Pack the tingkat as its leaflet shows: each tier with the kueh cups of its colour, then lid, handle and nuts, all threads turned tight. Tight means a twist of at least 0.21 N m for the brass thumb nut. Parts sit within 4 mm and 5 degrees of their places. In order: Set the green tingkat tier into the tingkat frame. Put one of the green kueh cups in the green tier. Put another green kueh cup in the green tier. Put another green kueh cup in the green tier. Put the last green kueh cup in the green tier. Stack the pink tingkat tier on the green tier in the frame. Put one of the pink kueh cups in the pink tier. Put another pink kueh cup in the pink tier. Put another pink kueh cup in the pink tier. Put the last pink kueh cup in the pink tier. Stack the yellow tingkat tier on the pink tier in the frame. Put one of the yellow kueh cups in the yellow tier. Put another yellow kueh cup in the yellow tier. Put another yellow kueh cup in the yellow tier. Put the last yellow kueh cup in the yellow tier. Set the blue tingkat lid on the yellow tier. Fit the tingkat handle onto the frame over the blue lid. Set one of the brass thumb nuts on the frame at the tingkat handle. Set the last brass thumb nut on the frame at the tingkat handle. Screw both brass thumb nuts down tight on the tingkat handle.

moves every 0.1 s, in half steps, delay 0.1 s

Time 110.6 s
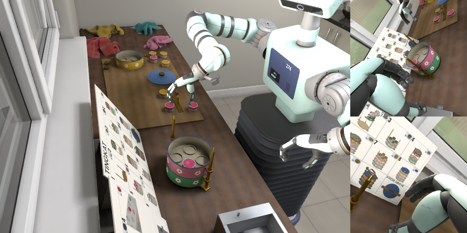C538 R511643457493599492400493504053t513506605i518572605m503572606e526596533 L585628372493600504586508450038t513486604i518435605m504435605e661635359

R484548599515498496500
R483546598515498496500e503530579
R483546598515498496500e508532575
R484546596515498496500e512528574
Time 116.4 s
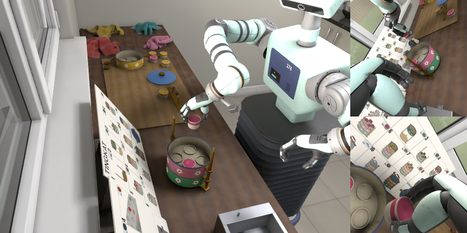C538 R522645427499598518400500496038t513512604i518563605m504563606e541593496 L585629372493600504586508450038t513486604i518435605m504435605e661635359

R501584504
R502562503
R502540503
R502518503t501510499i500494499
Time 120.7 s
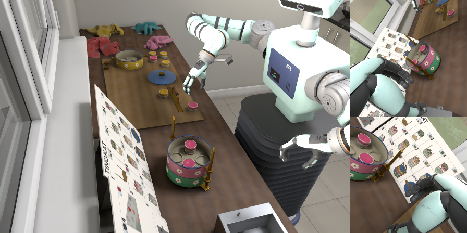C538 R526645478502600497422499438054t513506604i518572605m503572606e528608563 L585628372493600504586509450038t513486604i518435605m504435605e661635359

R506562589494468492500
R508562588494468492500
R512564587494470492500
R514564583494472492500
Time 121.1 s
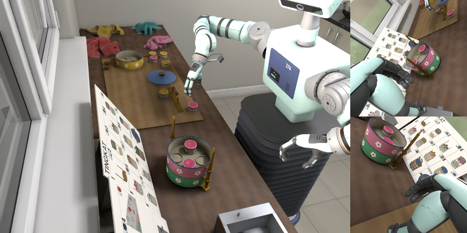C538 R528659497509599493439500421054t513506604i518572605m503572606e544618590 L585628372493600504586509450038t513486604i518435605m504435605e661635359

R511568563495478494500
R506570541499486496500
R504558522500492497500
R503538508
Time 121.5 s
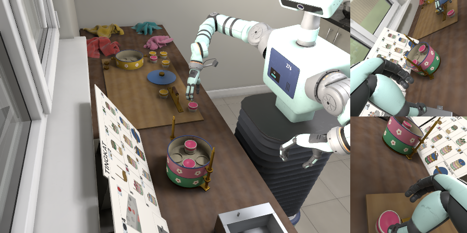C538 R530674509515599491451500413054t513506604i518572605m503572606e557620602 L585628372493600504586508450038t513486604i518435605m504435605e661635359

R503518500
R503504500
hold
hold
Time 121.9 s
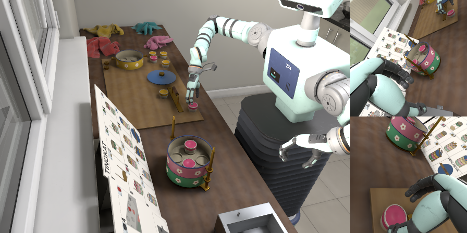C538 R531678509515598492451500413054t513506604i518572605m503572606e558623602 L585628372493600504586508450038t513486604i518435605m504435605e661635359

hold
hold
R500498500
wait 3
R502514499
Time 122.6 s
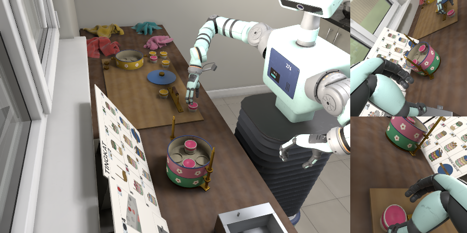C538 R530678509515598492451500413054t513506604i518572605m503572606e557623602 L585628372493600504586508450038t513486604i518435605m504435605e661635359

R502532499
R501536502
R501532502
R501520502
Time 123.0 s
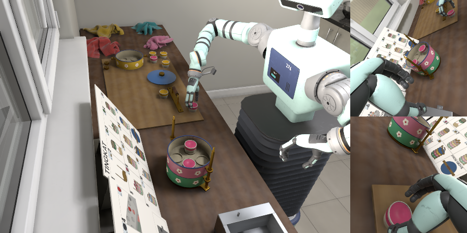C538 R530684509515598492451500413054t513506604i518572605m503572606e558627602 L585628372493600504586508450038t513486604i518435605m504435605e661635359

hold
hold
hold
Rt500506500i500494500m500495499
hold
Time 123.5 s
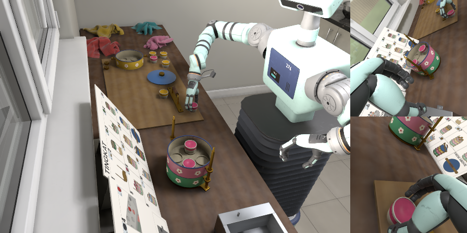C538 R530687509515598492451500413053t513506604i518572605m503572606e558629601 L585628372493600504586508450038t513486604i518435605m504435605e661635359

Rm500495500
Rt500505500i500495500m500495500
Ri500495500m500495500
Rt500504500i500495500m500495500
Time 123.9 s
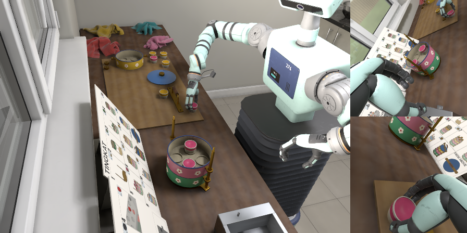C538 R530687509515598492451500413041t513512605i518565605m503566605e558629601 L585628372493600504586508450038t513486604i518435605m504435605e661635359

Rt500502500i500499500m500500499
Rt500507499i499498499m500500499
Rt500511498i499495499m500498499
Rt500511498
R501488502t501511499i500492500m500495500
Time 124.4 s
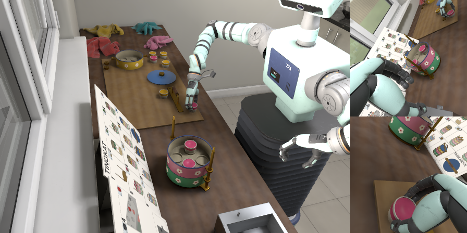C538 R530687509515598492451500413038t513514604i517565605m503565605e558629601 L585628372493600504586508450038t513486604i518435605m504435605e661635359

R501470502i500492499
R502448499t501510499
R502428496
R502416483
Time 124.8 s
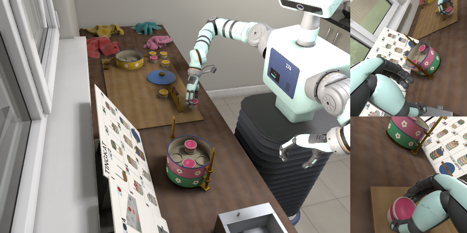C538 R530679509515599492451500413038t513514605i518564605m503564605e557625602 L585628372493600504586508450038t513486604i518435605m504435605e661635359

R500410462500496500500
R500414442500492500500
R499424427500490500500
R498432420499490498500
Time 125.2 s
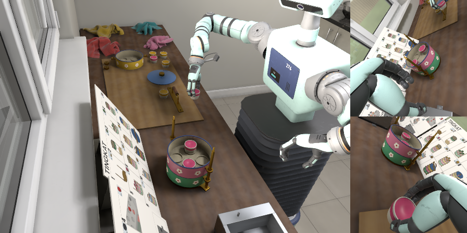C538 R530660499515599493455500411038t513514605i518564605m503564605e550618597 L585628372493600504586508450038t513486604i518435605m504435605e661635359

R500434419497490500500
R504434418498490501500
R506434417498488501500
R509436417500488500500
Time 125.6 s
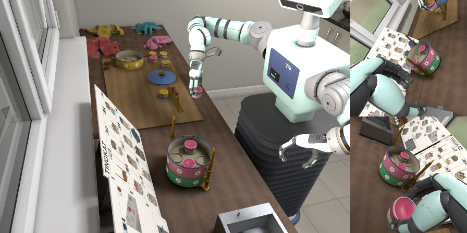C538 R530646480516599494462500407038t513514605i518564605m503564605e536616580 L585628372493600504586508450038t513486604i518435605m504435605e661635359

R509436417500490500500
R509440414498490501500
R511450410498488501500e477484399
R510464406497488500500
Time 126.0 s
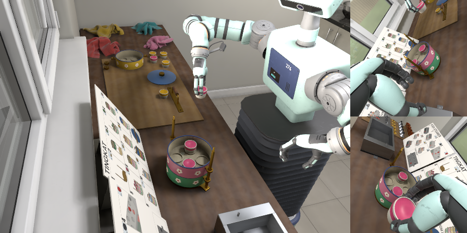C538 R531633461517599496471501404038t513514605i518564605m503564605e527609559 L585629372493600504586508450038t513486604i518435605m504435605e661635359

R506476401497488500500
R505486399498486501500
R505494399497486502500
R504500398496488501500
